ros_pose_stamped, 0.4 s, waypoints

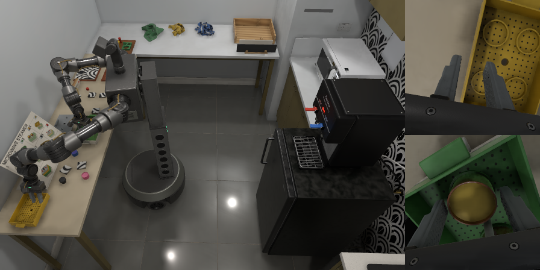R 373 52 81, 3 4 -100, 88 -47 0, 68. L 580 561 104, 9 37 -93, 97 -22 0, 30. Base. Camera -198 1453 1522, -11 -64 -76, -99 17 0
right_pose: {position: {x: 0.3729, y: 0.0521, z: 0.0810}, orientation: {x: -0.856, y: -0.516, z: -0.022, w: 0.012}}
right_gripper: {position: 0.0682}
left_pose: {position: {x: 0.5797, y: 0.5608, z: 0.1045}, orientation: {x: -0.768, y: -0.611, z: -0.151, w: 0.120}}
left_gripper: {position: 0.0296}
base: {forward: 0.0000, left: 0.0000, turn_left: 0.000}

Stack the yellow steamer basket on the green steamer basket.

right_pose: {position: {x: 0.3723, y: 0.0518, z: 0.1154}, orientation: {x: -0.857, y: -0.515, z: -0.022, w: 0.011}}
left_pose: {position: {x: 0.5828, y: 0.5648, z: 0.0833}, orientation: {x: -0.768, y: -0.611, z: -0.151, w: 0.120}}
base: {forward: -0.0001, left: 0.0000, turn_left: 0.000}
